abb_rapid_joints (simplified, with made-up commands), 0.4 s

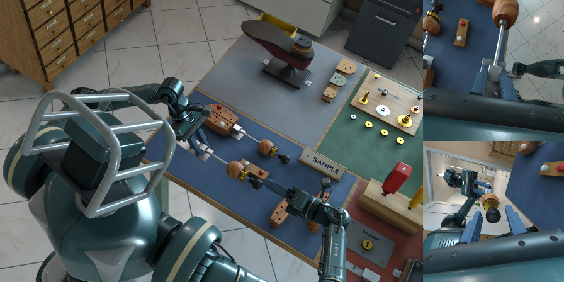R joints 35 73 -49 94 -19 69 -36, 417 -248 162, 6 99 -14, 43 -15 -89, 44. L joints 59 25 -54 108 -99 85 -21, 412 -21 154, -3 -57 -82, -100 5 0, 22. Torso joints 412. Base. Camera -263 -385 1308, 51 25 -82, 54 -84 8
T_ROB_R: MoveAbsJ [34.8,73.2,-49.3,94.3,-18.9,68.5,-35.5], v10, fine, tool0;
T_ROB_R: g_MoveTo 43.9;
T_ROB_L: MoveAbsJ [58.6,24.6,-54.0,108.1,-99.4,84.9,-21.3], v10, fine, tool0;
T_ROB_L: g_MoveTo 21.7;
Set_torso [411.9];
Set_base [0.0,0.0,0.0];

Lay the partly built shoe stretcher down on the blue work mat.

T_ROB_R: MoveAbsJ [55.5,65.7,-60.8,98.1,-53.5,63.3,7.4], v300, fine, tool0;
T_ROB_L: MoveAbsJ [49.0,29.5,-57.2,106.9,-104.2,76.7,-30.2], v300, fine, tool0;
T_ROB_L: g_MoveTo 0.5;
Set_base [0.1,0.2,0.0];
